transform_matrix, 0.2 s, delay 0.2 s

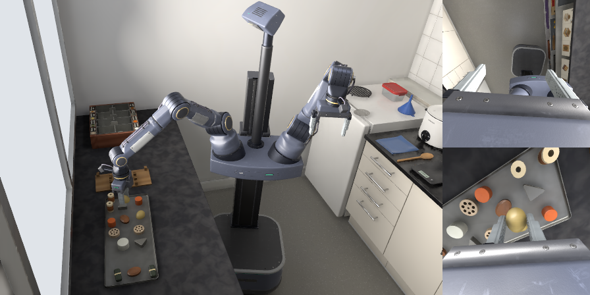R 397 -599 104, 0 0 -100, -99 15 0, 37. L 428 208 517, 0 0 -100, 0 -100 0, 110. Base. Camera 1665 -200 1248, -83 1 -56, -2 100 5
right matrix: -0.148 -0.989 0.002 0.397 -0.989 0.148 0.002 -0.599 -0.003 -0.001 -1.000 0.104; gripper: 0.037
left matrix: 1.000 0.000 -0.003 0.428 0.000 -1.000 0.000 0.208 -0.003 0.000 -1.000 0.517; gripper: 0.110
base: 0.000 0.000 0.000

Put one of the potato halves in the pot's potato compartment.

right matrix: -0.092 -0.996 -0.004 0.281 -0.996 0.092 0.001 -0.658 0.000 0.004 -1.000 0.116; gripper: 0.035
left matrix: 1.000 0.000 -0.002 0.428 0.000 -1.000 0.000 0.208 -0.002 0.000 -1.000 0.517
